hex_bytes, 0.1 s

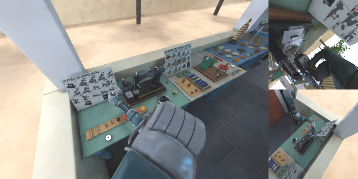R -23 614 566, 89 0 45, -43 32 85, 14, tips 14 30 123, 23 55 124, 6 63 126, -10 41 57, -22 41 52. Base. Head -57 50. Camera 796, 0 77 64, 100 0 0

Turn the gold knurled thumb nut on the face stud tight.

800800800800800800FFF800800800800800800800800800800800800800800800800800800800800
